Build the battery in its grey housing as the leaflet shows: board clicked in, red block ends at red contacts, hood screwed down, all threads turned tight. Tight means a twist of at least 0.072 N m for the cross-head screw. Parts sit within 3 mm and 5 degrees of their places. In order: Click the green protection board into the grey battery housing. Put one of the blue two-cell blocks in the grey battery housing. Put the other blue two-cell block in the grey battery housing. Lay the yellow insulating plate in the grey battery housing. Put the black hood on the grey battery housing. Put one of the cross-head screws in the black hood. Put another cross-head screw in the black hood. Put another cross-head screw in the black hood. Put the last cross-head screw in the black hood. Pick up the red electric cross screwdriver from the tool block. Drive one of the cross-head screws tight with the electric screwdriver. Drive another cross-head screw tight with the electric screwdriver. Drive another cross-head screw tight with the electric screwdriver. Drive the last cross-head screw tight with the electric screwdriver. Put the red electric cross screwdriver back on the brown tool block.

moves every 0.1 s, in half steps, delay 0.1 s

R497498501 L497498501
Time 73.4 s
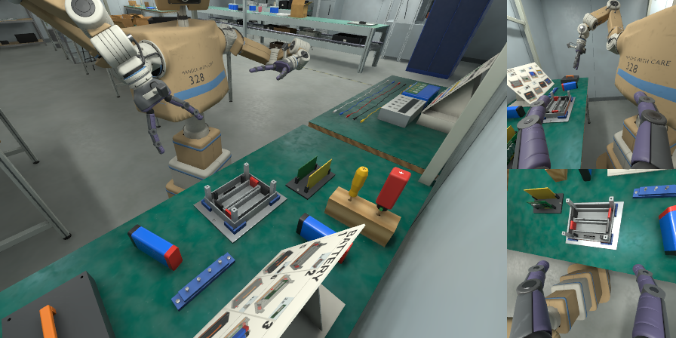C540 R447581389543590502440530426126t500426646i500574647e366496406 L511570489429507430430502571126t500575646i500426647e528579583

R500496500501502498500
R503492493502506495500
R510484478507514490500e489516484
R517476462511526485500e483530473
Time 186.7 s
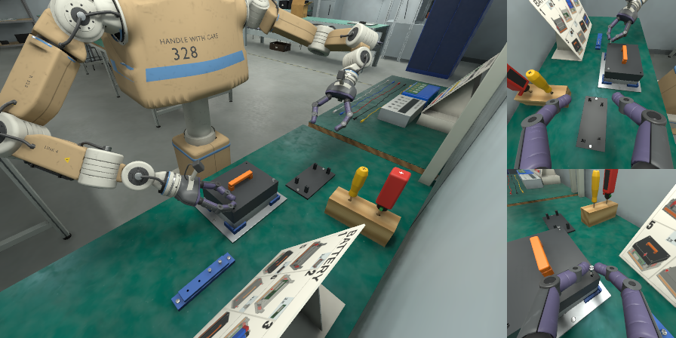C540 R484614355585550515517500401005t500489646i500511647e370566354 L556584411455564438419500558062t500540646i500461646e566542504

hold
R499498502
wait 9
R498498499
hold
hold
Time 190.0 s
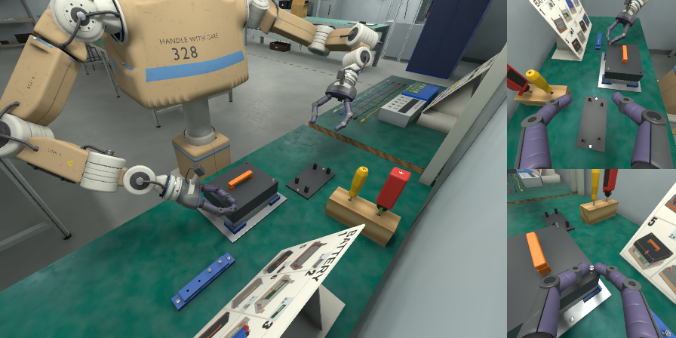C540 R484617355585550515517500402005t500489646i500511647e371567355 L556584411455564438419500558062t500540646i500461646e566542504

hold
R497502501
R497502501
hold
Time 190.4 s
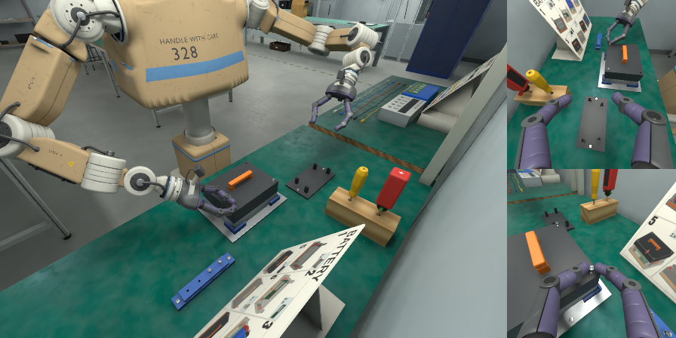C540 R484618355585550515517500402005t500489646i500511647e371567355 L556584411455564438419500558062t500540646i500461646e566542504

hold
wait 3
R499500502
R499502502t500502499i500498499
Rt500501500i500499500
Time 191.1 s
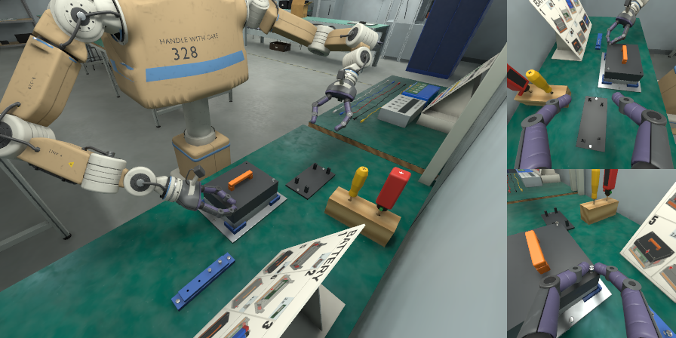C540 R484618355585550515517500402005t500489646i500511647e371567355 L556584411455564438419500558062t500540646i500461646e566542504

Rt500499500i500501500
Rt500496500i500503500
Rt500495500i500504500
hold
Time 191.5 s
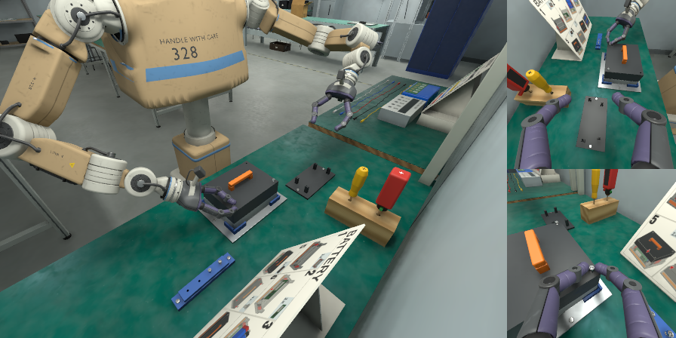C540 R484618355585550515517500402008t500488646i500513647e372567355 L556584411455564438419500558062t500540646i500461646e566542504

hold
hold
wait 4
R497486501
R496474498
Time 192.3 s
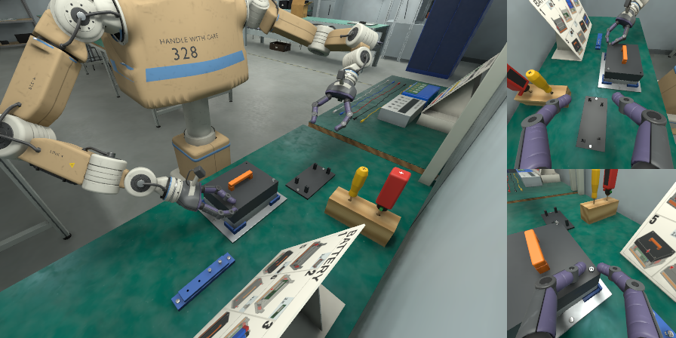C540 R484618355585550515517500402015t500484646i500516647e372567355 L556584411455564438419500558062t500540646i500461646e566542504

R493466486
R488466468
R478484442
R469510421
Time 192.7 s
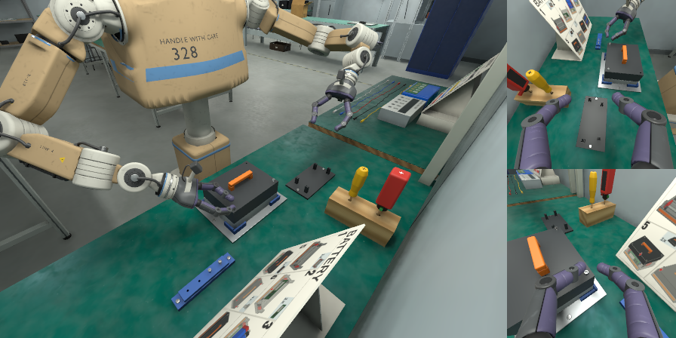C540 R483612351585550515517500401015t500484646i500516647e370564353 L556584412455564438419500558062t500540646i500461646e566542504

R467526411
R468534414
R469540416
R472544424499502502500
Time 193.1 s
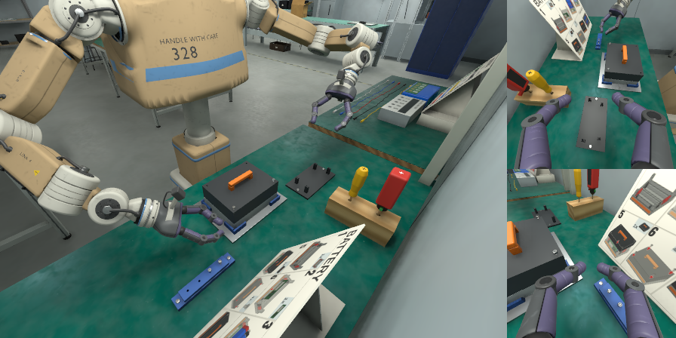C540 R476617332586549515518500402015t500484646i500516647e372561349 L556584411455564438419500558062t500540646i500461646e566542504

R478548442
R483550460
R491540481
R497528497
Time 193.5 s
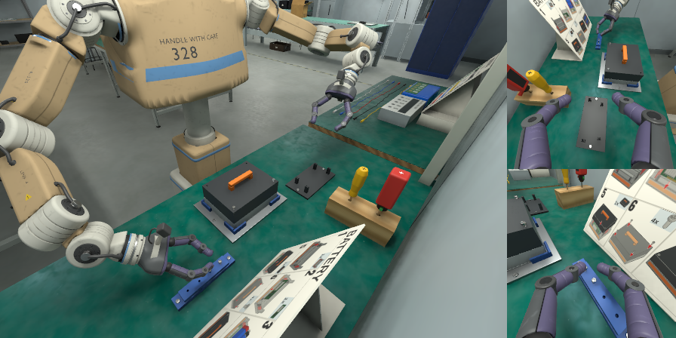C540 R472628319586549515517501401015t500484646i500516647e381561346 L556584411455564438419500558062t500540646i500461646e566542504

R499514502
hold
hold
hold
